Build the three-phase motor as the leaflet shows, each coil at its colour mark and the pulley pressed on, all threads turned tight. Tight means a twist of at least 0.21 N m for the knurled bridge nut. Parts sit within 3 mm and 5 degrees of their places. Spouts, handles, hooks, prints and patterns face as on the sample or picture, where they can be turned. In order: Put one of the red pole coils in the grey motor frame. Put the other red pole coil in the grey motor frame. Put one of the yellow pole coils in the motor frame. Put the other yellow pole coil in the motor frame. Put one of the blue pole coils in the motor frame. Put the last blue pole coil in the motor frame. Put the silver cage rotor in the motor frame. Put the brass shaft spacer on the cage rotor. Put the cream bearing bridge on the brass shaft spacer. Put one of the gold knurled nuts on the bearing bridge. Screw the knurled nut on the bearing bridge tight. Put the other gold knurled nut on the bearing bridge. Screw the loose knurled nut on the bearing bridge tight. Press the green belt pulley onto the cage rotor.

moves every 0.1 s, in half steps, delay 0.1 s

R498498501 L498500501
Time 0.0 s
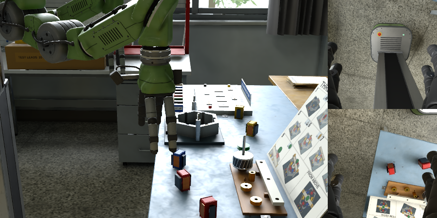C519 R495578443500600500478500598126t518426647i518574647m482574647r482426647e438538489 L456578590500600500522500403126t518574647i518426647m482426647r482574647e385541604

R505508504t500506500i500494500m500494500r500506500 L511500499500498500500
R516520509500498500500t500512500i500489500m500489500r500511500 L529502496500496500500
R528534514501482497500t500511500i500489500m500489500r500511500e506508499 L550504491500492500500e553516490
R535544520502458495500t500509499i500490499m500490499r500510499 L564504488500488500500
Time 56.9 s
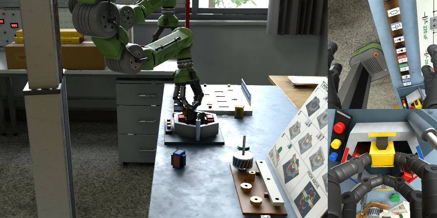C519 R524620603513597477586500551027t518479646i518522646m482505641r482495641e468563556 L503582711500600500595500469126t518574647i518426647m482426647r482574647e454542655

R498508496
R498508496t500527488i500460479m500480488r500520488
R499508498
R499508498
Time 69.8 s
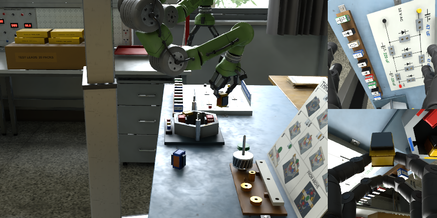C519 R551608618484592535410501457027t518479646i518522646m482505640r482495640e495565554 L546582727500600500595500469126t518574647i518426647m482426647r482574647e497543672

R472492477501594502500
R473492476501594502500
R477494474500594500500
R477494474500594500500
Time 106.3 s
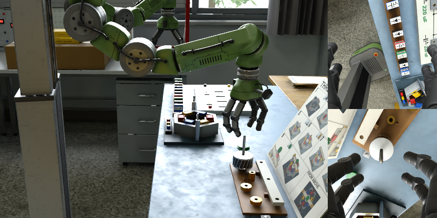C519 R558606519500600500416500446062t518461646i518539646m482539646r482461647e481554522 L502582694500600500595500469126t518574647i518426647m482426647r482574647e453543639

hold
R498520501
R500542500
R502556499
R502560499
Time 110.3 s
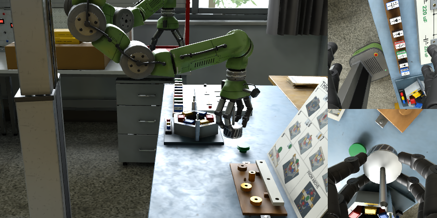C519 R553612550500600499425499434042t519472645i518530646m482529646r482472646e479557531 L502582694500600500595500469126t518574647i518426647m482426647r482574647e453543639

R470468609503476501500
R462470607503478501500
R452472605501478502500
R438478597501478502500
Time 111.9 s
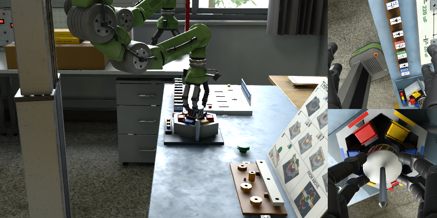C519 R528615596499600500450499413042t519472645i518530646m482529646r482472646e474559542 L502582694500600500595500469126t518574647i518426647m482426647r482574647e453543639

Ri502450472m502450472r502548474
Ri502450472m502450472r502548474
R498496496i502450472m502450472r502548474
Ri502450472m502450472r502548474
Ri502450472m502450472r502548474
Ri502450472m502450472r502548474
Ri502450472m502450472r502548474
R497498499i502450472m502450472r502548474
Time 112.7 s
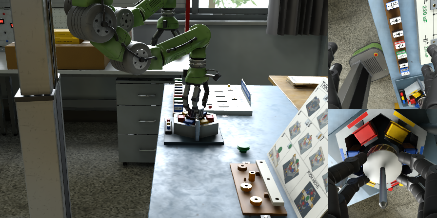C519 R528616595499600500450499413042t519472645i518529646m482529646r482472646e474559542 L502582694500600500595500469126t518574647i518426647m482426647r482574647e453543639

R497500499499500498500i502450472m502450472r502548474
R497504499i502450472m502450472r502548474
R499504498i502450472m502450472r502548474
R499504498i502450472m502450472r502548474
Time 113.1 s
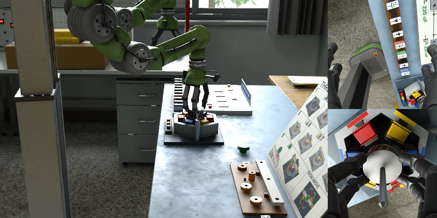C519 R528617596499600499450499413042t519472645i518529646m482529646r482472646e473559542 L502582694500600500595500469126t518574647i518426647m482426647r482574647e453543639

R499504498i502450472m502450472r502548474
R498506496i502450472m502450472r502548474
R498504496i502450472m502450472r502548474
R498504496i502450472m502450472r502548474
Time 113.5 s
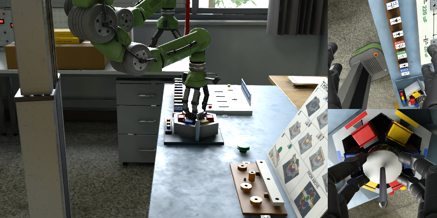C519 R528620596499600499450499413042t519472645i518529646m482529646r482472646e473560542 L502582694500600500595500469126t518574647i518426647m482426647r482574647e453543639

R497504499i502450472m502450472r502548474
R497504499i502450472m502450472r502548474
R499504498i502450472m502450472r502548474
R499504498i502450472m502450472r502548474
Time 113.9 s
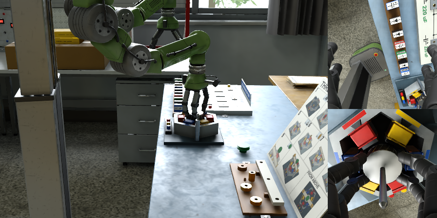C519 R528622596499600499450499413042t519472645i518529646m482529646r482472646e473560542 L502582694500600500595500469126t518574647i518426647m482426647r482574647e453543639

R499504498i502450472m502450472r503548474
R499504498t499535484i502450472m502450472r503548474
R498504496i503450472m503450472r503548474
R496502497i503450472m503450472r503548474
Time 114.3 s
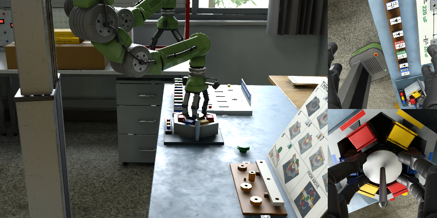C519 R528624596499600499450499413042t519472645i518529646m482529646r482472646e473561542 L502582694500600500595500469126t518574647i518426647m482426647r482574647e453543639

Ri503450472m503450472r503548474
Ri503450471m503450471r503548474
Ri503450471m503450471r503548474
Ri503450471m503450471r503548474
R499500498t499519494i502471490m502471490r502527491
Rt500501500i500499500m500499500r500501500
R498498496t500499500i500501500m500501500r500499500
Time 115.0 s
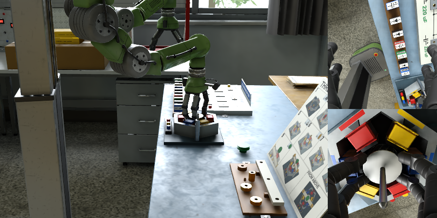C519 R528624596499600500450499413043t519471646i518530646m482529646r482472646e473561542 L502582694500600500595500469126t518574647i518426647m482426647r482574647e453543639

R498498496t500499500i500501500m500501500r500499500
R499492498t500499500i500501500m500501500r500499500
R499484498t500494500i500505500m500505500r500494500
R503478494t500492500i500507500m500507500r500492500
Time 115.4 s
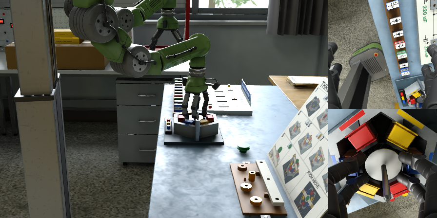C519 R528623596499600499450499413047t519469646i518532646m482531646r482470646e473561542 L502582694500600500595500469126t518574647i518426647m482426647r482574647e454543639

R517470484t500494501r500493501
R539472472m500504501r500495501
R567482455500496500500t500499501
R582492441500492500500t500499500
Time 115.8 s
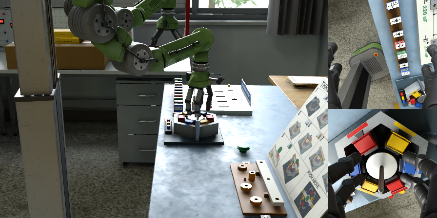C519 R534618592499600500450499413060t519462647i518538646m482538647r482462647e477558542 L502582694500600500595500469126t518574647i518426647m482426647r482574647e453543639

R588496430499490498500i500501501
R579498419499488498500
R562498403499486498500
R542498391501484497500
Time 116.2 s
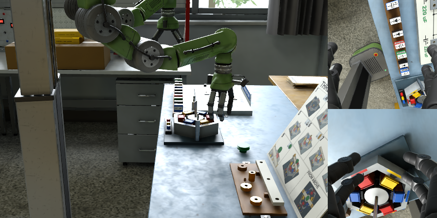C519 R553617576499600499458499409062t519461647i518539647m482539647r482461647e485556538 L502582694500600500595500469126t518574647i518426647m482426647r482574647e453543639

R527498386502482499500
R516498382500482500500
R508500383497484499500
R500500385497484499500
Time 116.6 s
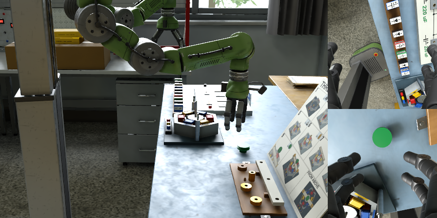C519 R558617551500600501470500405062t519461647i518539647m482539647r482461647e484557530 L502582694500600500595500469126t518574647i518426647m482426647r482574647e453543639

R495500385500484500500
R492500384500484500500
R491498382497486499500
R492500388497490499500
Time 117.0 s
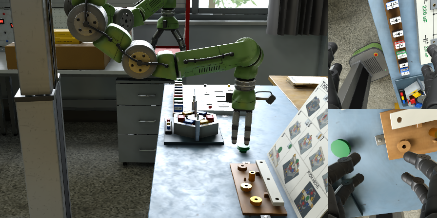C519 R558617525500600501482501402062t519461647i518539647m482539647r482461647e480557523 L502582694500600500595500469126t518574647i518426647m482426647r482574647e453543639

R493506402498492501500
R494512421498494501500
R497518443
R497520465
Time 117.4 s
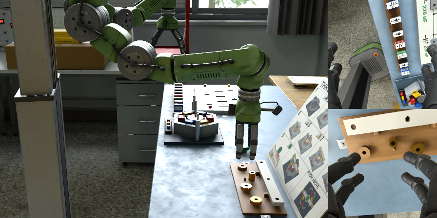C519 R557619505500600501487500401062t519461647i518539647m482539647r482461647e481556518 L502582694500600500595500469126t518574647i518426647m482426647r482574647e454543639

R499518485
R496514497
hold
hold
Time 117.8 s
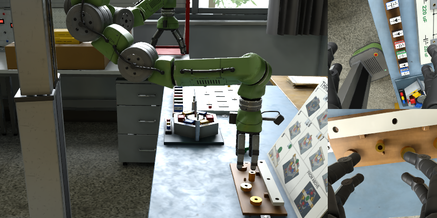C519 R557623502499600500487500401062t519461647i518539647m482539647r482461647e481557517 L502582694500600500595500469126t518574647i518426647m482426647r482574647e453543639

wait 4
R498500501
hold
hold
hold
R501516502502500499500t500506500i500494500m500494500r500506500
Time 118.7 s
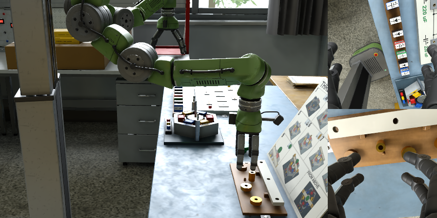C519 R557623503500600500487500401062t519461647i518539647m482539647r482461647e481557518 L502582694500600500595500469126t518574647i518426647m482426647r482574647e453543639

R504534503t500511500i500489500m500489500r500511500
R504540500t500512500i500488500m500488500r500512500
R504536500t500502499i500498499m500498499r500502499
R500530500t500511497i500483495m500483495r500516495
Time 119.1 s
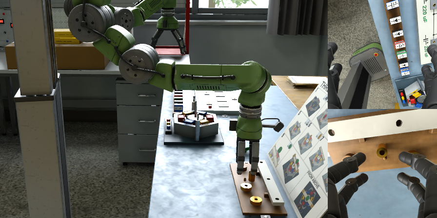C519 R558630503499600501487500401041t519472647i518529647m482529647r482471647e483559517 L502582694500600500595500469126t518574647i518426647m482426647r482574647e453543639

R498520501t500503500i500497500m500497500r500503500
R498508501t500503501i500497501m500497501r500503501
Rt500507499i500490498m500489498r500510498
Rt500521492i500470487m500470487r500530488
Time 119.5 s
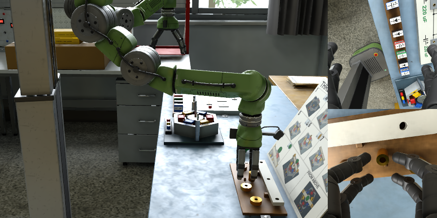C519 R558634503500600501487500401031t519476646i518523646m482523646r482477646e483560517 L502582694500600500595500469126t518574647i518426647m482426647r482574647e453543639

Rt500499501i500502501m500503501r500498501
Ri500512504m500513504
Rt500491503i500514504
Rt500501501i500500502m500499502r500501502
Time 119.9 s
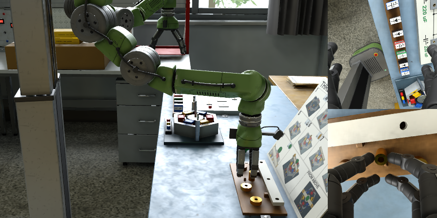C519 R558634503500600501487501401027t519478647i518521646m482519646r482481646e483560517 L502582694500600500595500469126t518574647i518426647m482426647r482574647e453543639

Rt500505500i500495500m500496500r500504500
Rt500507500m500495500r500505500
Rt500506500i500493500m500495500r500505500
Rt500506500i500494500m500495500r500505500
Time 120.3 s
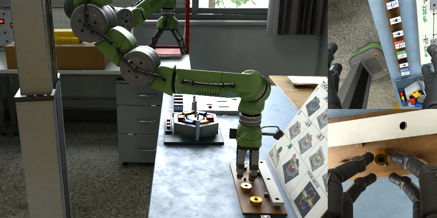C519 R558634503500600501487500401020t519482647i518518647m482517647r482483647e483560517 L502582694500600500595500469126t518574647i518426647m482426647r482574647e453543639

Rt500506500i500494500m500495500r500505500
Rt500502499i500497499m500498499r500502499
Rt500508496i500487495m500490496r500510496
Rt500514493i500478489m500482491r500518491
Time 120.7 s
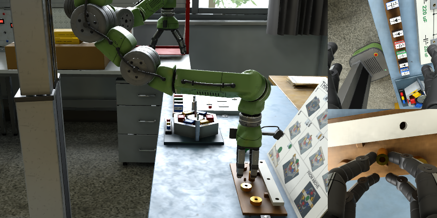C519 R558634503500600500487500401014t519486647i518515647m482512646r482488646e483560517 L502582694500600500595500469126t518574647i518426647m482426647r482574647e453543639

Rt500518491i500474487m500480489r500521489
Rt500517492i500475488m500484492r500516492
Rt500518492i500475488m500484492r500516492
hold
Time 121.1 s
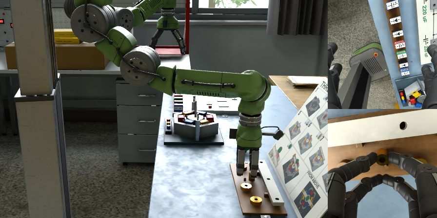C519 R558634503500600501487500401011t519487646i518514647m482505643r482495643e483560517 L502582694500600500595500469126t518574647i518426647m482426647r482574647e453543639

hold
R497480504
R497460515
R494450544
R490448575500502500500
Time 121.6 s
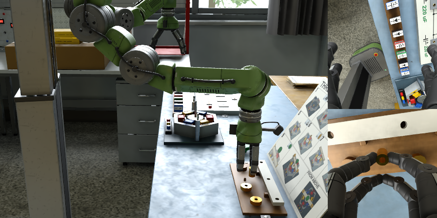C519 R557628506500600500487500401011t519487646i518514647m482505643r482495643e481559519 L502582694500600500595500469126t518574647i518426647m482426647r482574647e453543639

R488452597
R487458607
R486462610
R483462609501502502500
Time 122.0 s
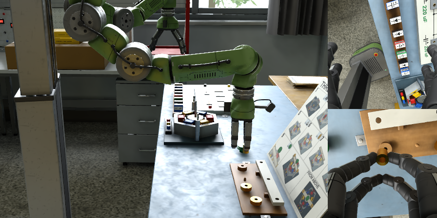C519 R555618527501600500486500401011t519487646i518514647m482505643r482495643e478557525 L502582694500600500595500469126t518574647i518426647m482426647r482574647e454543639

R478464607
R472466608503502501500
R464468606503502501500 L497498499
R458468604
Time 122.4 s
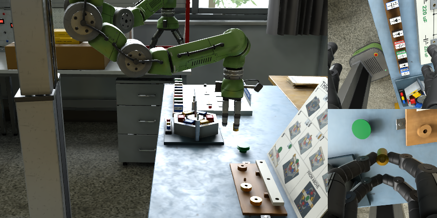C519 R550611551500600500485500401011t519487646i518514647m482505643r482495643e476556530 L502582694500600500595500469126t518574647i518426647m482426647r482574647e454543639

R452470601501502502500
R445472597
R440474596503502501500
R438478592503502501500
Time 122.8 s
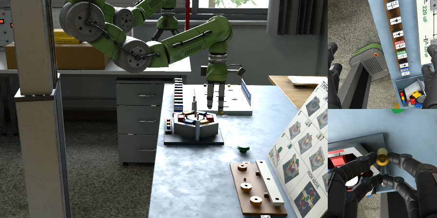C519 R539605574500600500484500401011t519487646i518514647m482505643r482495643e473555535 L502582694500600500595500469126t518574647i518426647m482426647r482574647e454543639

R441480584
R447484576
R459490558
R470496541
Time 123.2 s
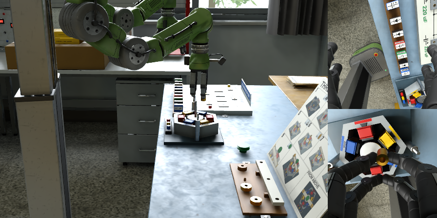C519 R527601592500600500483500401011t519487646i518514647m482505643r482495643e472554540 L502582694500600500595500469126t518574647i518426647m482426647r482574647e454543639

R483504523
R491510509
hold
R499500498
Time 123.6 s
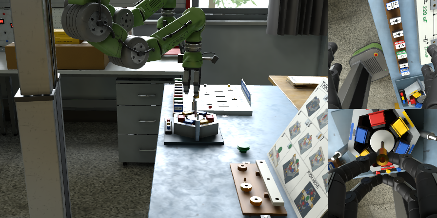C519 R524602597499600500483500401011t519487646i518514647m482505643r482495643e472555541 L502582694500600500595500469126t518574647i518426647m482426647r482574647e454543639

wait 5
R498498496
hold
hold
hold
R498502496
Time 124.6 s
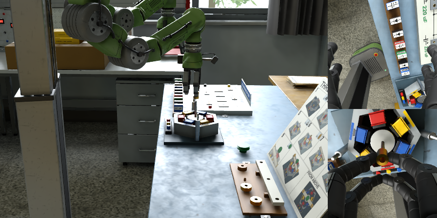C519 R524602596499600501483500401011t519487646i518514647m482505643r482495643e472555541 L502582694500600500595500469126t518574647i518426647m482426647r482574647e454543639

R496504497
R496508497498502501500
R496510497
R498510496500500500500
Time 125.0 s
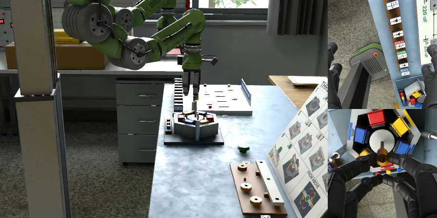C519 R523604596499600500482499402011t519487646i518514647m482505643r482495643e472555541 L502582694500600500595500469126t518574647i518426647m482426647r482574647e454543639

R499508498
R499508498
R498510496
R498510496
